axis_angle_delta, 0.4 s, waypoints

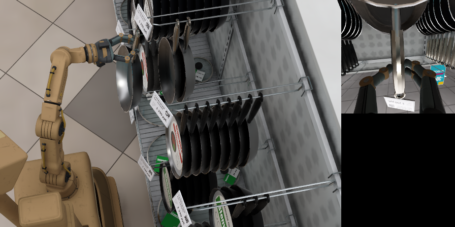R 334 -324 1103, 10 -98 -17, 99 10 2, 18, tips 0 -16 120, 10 17 123, -10 17 122. Camera -519 -236 2524, 39 -10 -92, -19 -98 3

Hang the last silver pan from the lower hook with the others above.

position: -0.1 -2.9 0.9; rotation: -0.98 -0.20 0.04 1.1; gripper: 0.3; thumb: 0.0 2.8 -1.6; index: 0.0 -2.4 -1.1; middle: 0.0 -2.3 -1.0
